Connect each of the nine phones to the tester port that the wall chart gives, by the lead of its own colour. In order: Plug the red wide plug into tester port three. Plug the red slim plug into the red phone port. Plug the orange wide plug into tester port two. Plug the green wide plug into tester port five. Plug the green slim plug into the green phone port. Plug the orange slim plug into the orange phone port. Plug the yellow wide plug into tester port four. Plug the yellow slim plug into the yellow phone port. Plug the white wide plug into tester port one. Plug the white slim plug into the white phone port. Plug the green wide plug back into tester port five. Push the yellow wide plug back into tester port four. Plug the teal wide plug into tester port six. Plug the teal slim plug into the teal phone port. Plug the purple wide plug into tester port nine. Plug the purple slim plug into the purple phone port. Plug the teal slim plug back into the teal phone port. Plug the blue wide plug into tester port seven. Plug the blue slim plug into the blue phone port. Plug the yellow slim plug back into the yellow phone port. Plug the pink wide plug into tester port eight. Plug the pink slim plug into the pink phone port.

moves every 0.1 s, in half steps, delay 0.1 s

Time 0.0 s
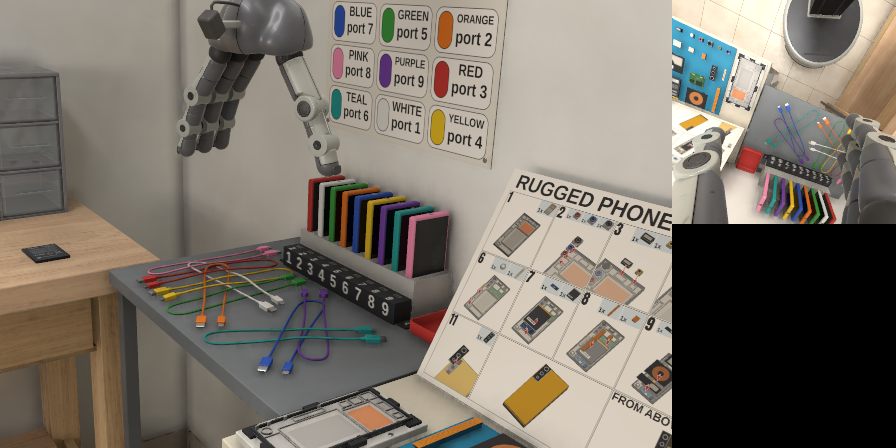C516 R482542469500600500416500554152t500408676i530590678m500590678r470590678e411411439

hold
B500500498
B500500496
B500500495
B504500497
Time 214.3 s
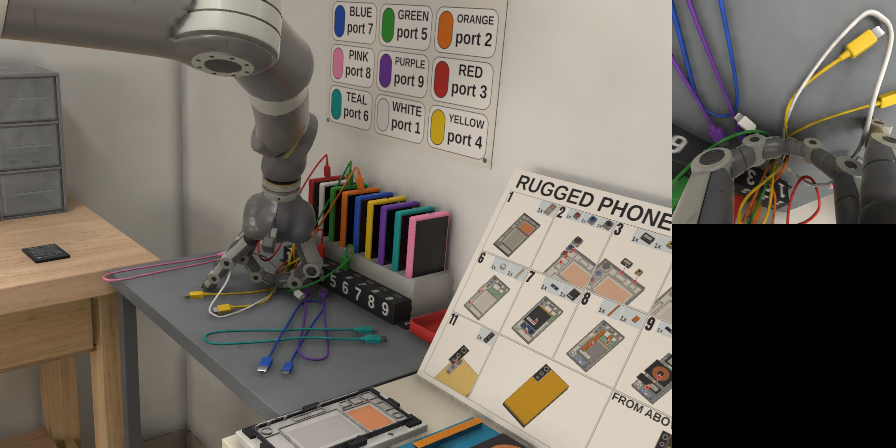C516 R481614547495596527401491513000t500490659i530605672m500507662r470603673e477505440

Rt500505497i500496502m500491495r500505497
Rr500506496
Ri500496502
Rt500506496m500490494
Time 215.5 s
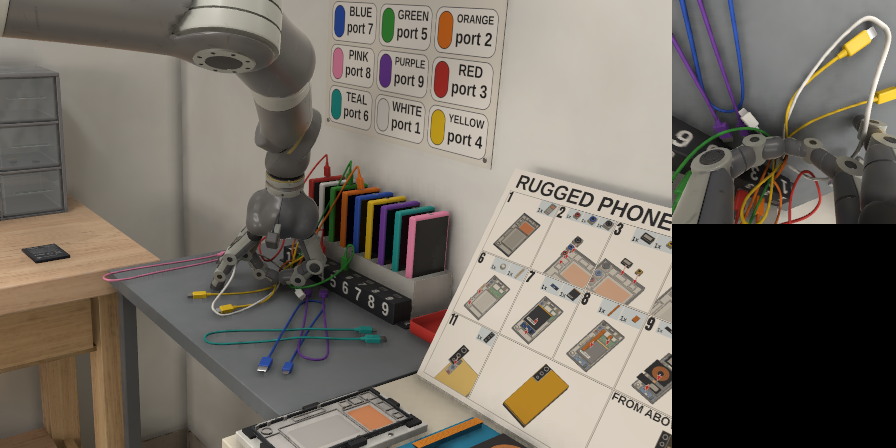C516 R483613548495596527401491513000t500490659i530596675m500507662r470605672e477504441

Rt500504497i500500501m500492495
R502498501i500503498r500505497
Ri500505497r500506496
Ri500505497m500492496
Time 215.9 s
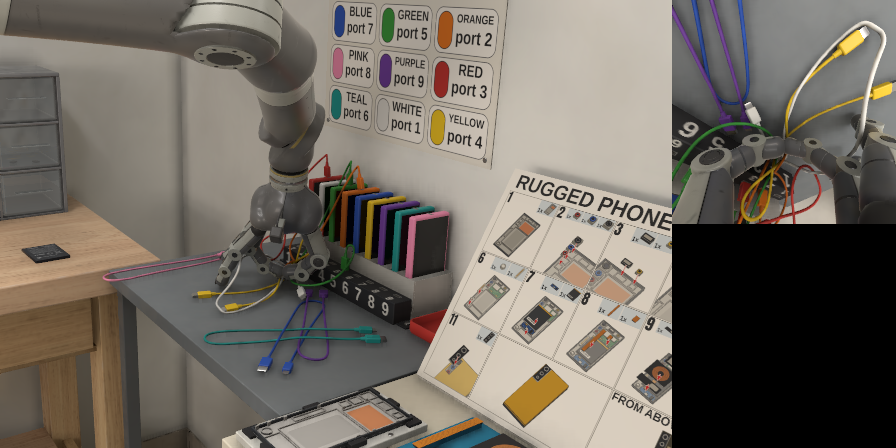C516 R484611549495596526401492513000t500490659i530596676m500507662r470606672e477503442

Ri500504498
Ri500503499r500502499
hold
R502498494
R506496487e500504482
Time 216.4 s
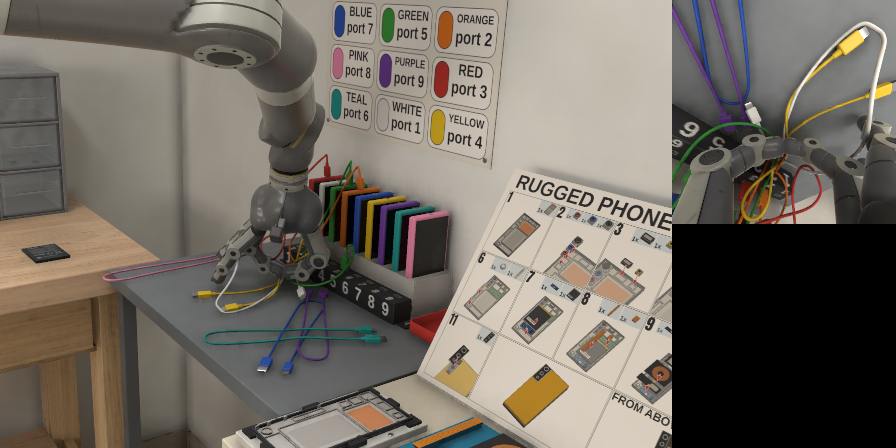C516 R484611549495596527401492513000t500489659i530602673m500507662r470611668e477503442

R510494482
R510496482
R509498484
R509494487
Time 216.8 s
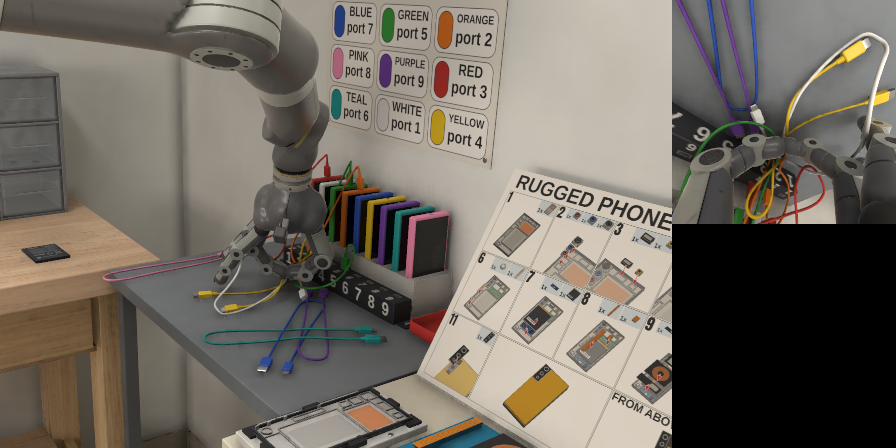C516 R486610546495596527401492513000t500489659i530602673m500507662r470610669e477503438

R506496490
hold
hold
hold
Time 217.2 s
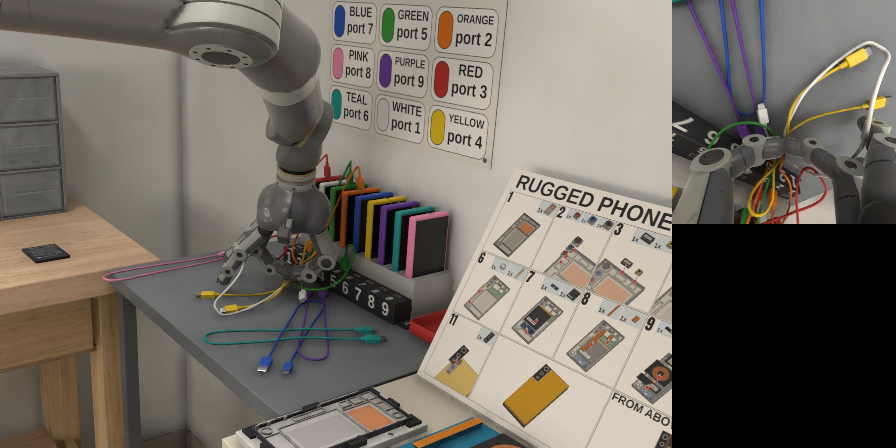C516 R487610544495596527401492513000t500489659i530602673m500507662r470610669e477502436

hold
hold
hold
hold
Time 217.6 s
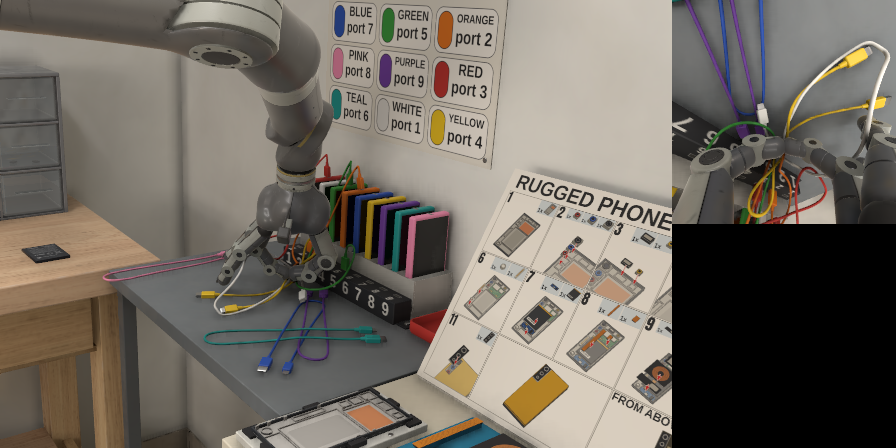C516 R487610544495596527401492513000t500489659i530602673m500507662r470610669e477502436

R500498500502508501500
R499498502502518501500
R499498504502524501500t500505497m500492495
R498496506500528503500i500498501m500491495r500501499
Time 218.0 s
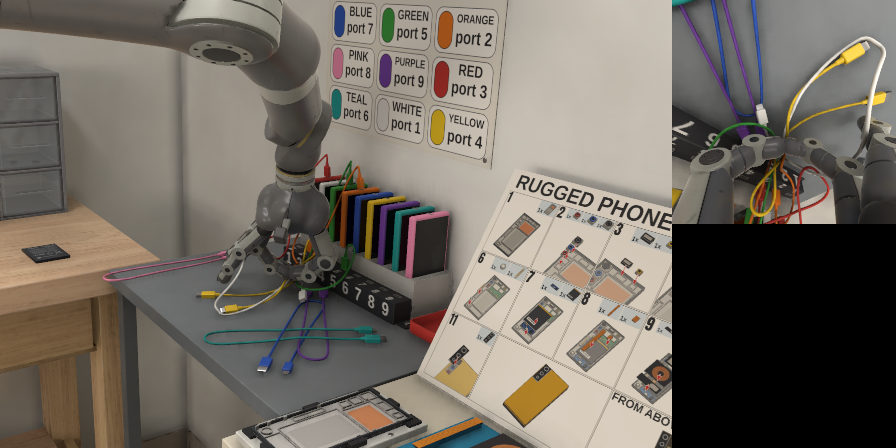C516 R487609544497596527402491520000t500489659i530602673m500507662r470610669e477501436

R499496504500532503500t500506497i500496502m500490494r500499500e503484505
R499496504502532501500t500507496i500495502m500489493
R499496504502530501500i500495502m500488493r500501499
R499496504500530503500t500508495m500487492
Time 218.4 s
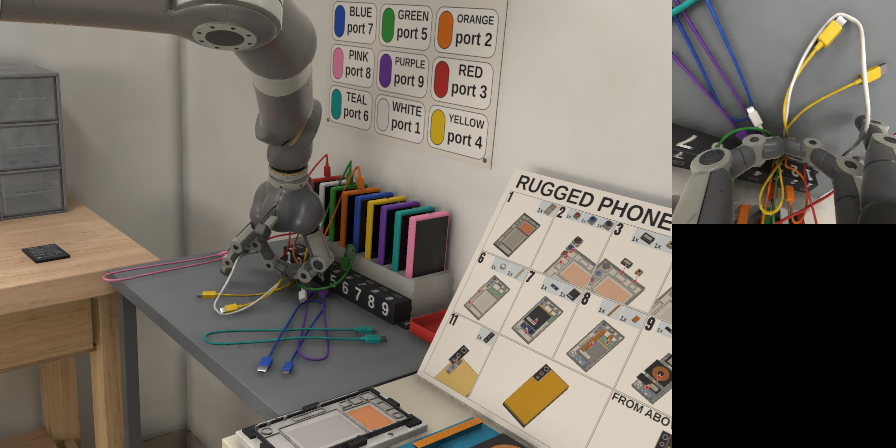C516 R487609545502596528410489542000t500490659i530599674m500507662r470605672e477497438

R496496505500532503500i500498501e499484510
R499496504502532501500r500505497
R499498504502530501500
R499498504502528501500
